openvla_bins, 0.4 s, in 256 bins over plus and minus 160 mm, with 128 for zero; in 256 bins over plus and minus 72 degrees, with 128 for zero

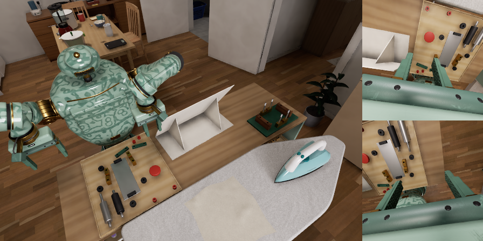R -451 133 692, 6 69 72, -87 40 -31, 89. L -108 38 785, 6 69 72, -86 40 -31, 41. Base. Camera 889, -6 -69 -72

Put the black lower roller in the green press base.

128 128 128 128 128 128 206 128 128 128 128 128 128 95 130 82 128
